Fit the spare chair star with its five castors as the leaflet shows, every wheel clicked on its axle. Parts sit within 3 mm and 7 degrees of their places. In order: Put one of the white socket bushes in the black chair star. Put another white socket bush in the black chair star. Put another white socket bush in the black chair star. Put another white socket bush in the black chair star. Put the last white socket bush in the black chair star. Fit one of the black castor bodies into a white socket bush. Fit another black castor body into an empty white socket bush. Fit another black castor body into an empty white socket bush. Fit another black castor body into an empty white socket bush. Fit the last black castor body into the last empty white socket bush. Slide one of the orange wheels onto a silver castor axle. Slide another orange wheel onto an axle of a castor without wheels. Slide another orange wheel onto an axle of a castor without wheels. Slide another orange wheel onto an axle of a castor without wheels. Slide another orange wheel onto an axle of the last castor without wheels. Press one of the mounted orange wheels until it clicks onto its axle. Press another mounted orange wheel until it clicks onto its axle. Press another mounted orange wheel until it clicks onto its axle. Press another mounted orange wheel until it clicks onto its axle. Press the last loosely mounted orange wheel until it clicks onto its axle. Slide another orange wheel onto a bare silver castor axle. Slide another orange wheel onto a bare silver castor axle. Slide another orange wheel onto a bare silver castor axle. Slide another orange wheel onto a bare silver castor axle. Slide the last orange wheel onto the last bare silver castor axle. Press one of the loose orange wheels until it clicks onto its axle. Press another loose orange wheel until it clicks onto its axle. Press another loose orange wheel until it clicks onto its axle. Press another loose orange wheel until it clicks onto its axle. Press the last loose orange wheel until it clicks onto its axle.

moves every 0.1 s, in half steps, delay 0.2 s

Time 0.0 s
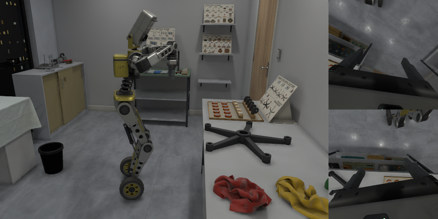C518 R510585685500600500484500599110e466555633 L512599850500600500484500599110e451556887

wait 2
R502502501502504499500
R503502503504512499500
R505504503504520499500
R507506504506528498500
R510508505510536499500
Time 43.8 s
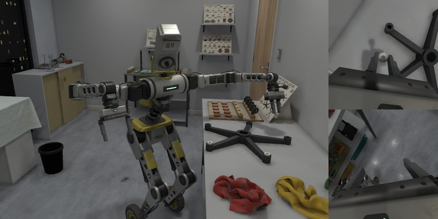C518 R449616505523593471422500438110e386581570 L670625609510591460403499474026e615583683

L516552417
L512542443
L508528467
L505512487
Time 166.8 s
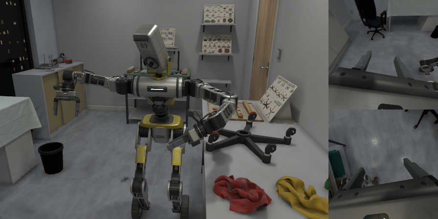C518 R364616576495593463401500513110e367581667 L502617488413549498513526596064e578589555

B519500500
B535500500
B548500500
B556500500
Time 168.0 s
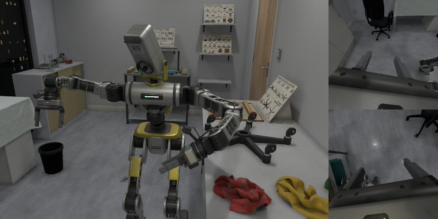C518 R359616535495593463401500513110e362581626 L497618446413549498513526596064e573589514

L502502499 B500500533
R502500496 B501500544
L503500501 B501500554
L503500501 B500500562
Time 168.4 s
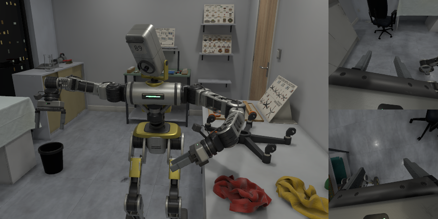C518 R364616527498593462400500506110e361581620 L508617448413549492506526596064e578589520

B500500568
B500500573
R502500499 L502500499 B500500577
B500500579
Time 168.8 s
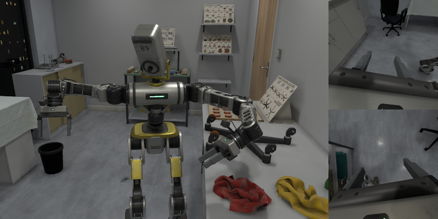C518 R383616502506593463401500484110e360581589 L541617457417549473484526595064e594589544

B500500579
B500500577
B500500574
B500500569
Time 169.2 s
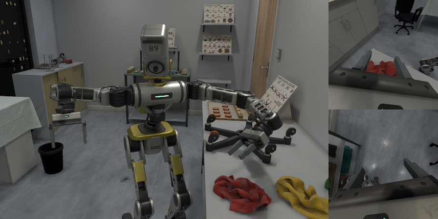C518 R410616480515593466408500461110e366581560 L574617474426549454462526589064e605590571

L498500500 B500500562
R498500500 B500500553
B500500544
R498500500 B500500533
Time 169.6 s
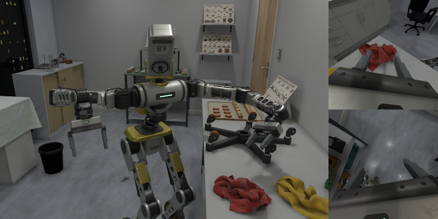C518 R434616468521593469417500445110e376581538 L596617493436549441446526580064e608590594

L498500498 B500500522
R498500500 B500500511
R496500501 L497500497
R498500501
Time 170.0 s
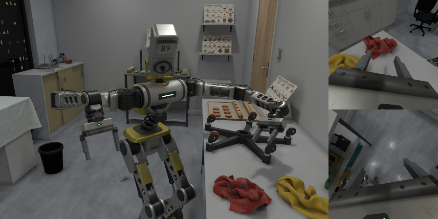C518 R443616465523593470421500439110e380581530 L603617501440549437441526576064e608590602

hold
hold
R500500500 L501502513502498500504
L500504529506494499500
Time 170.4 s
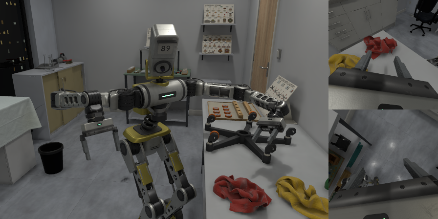C518 R443616465523593470421500439110e380581531 L603617501440549437441526576064e608590602

L502506556513490499500
L502510580518486500500
L504512606524482501500
L503514620527478500500
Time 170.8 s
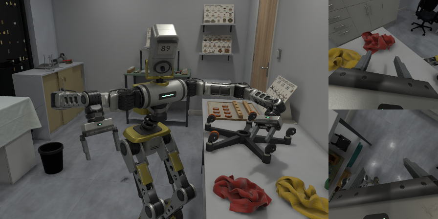C518 R443616465523593470421500439110e380581531 L603618509444553437437521574064e610588610

L502516626529478500500
L501516628531478501500
L503516628531478501500
L503516630529478500500
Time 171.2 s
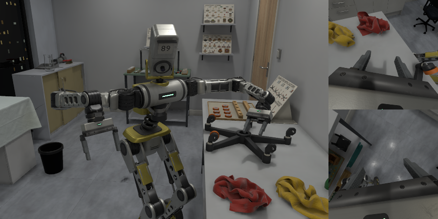C518 R443616465523593470421500439110e380581531 L604622535454565440425507566068e611585634

L503516630529478500500
L503516628531478501500
L503516628531478501500
L503516630531478501500
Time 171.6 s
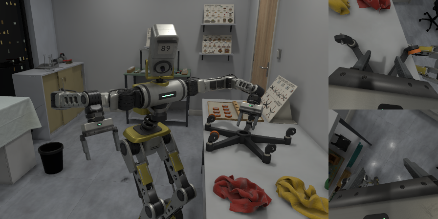C518 R443616465523593470421500439110e380581531 L604625566464578449414493550068e602586662

L502514632531478501500e439524570
L502514632531478501500
L503514630531478501500
L507514631531478501500
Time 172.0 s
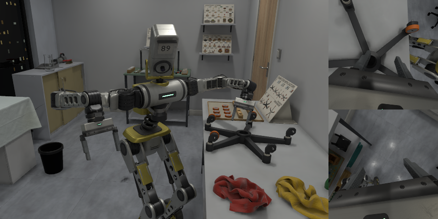C518 R443616465523593470421500439110e380581531 L604628590471587460407485534068e592589675

L511514632531478501500e436514545
L515514633531478501500e440512537
L519514632531478501500e443488534
L521512632533478501500e448456531
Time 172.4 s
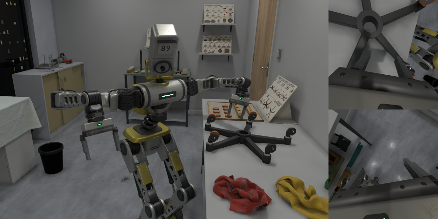C518 R443616465523593470421500439110e380581531 L606631617476594474403479514068e578593687

L523512633533478501500e452440522
L523510631531478501500e461446516
L525510631531478501500e469446509
L523510633531478501500e479452503
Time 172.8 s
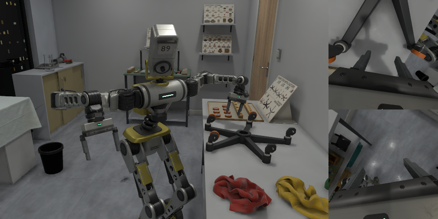C518 R443616465523593470421500439110e380581531 L610634649478597494403478490068e564584694

L523510631531478501500e483468502
L523510631531478499500e492480500
L521512630531478499500e499482498
L521510630529478500500e507488496
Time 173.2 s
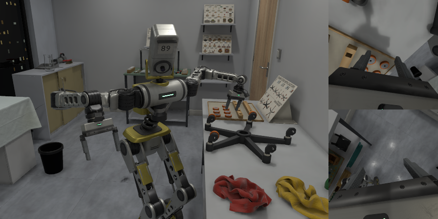C518 R443616465523593470421500439110e380581531 L615637676477597511407482470068e560577695

L521508630529478500500e516492493
L521510630531478499500e525496491
L520512626531478499500e531502489
L518514617527480500500
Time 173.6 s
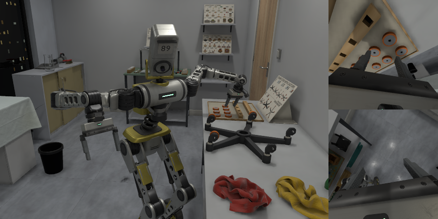C518 R443616465523593470421500439110e380581531 L619639701474593525412488453068e562575694

L513516595522484501500
L508516572516488500500
L504514544511494498500
L501512521
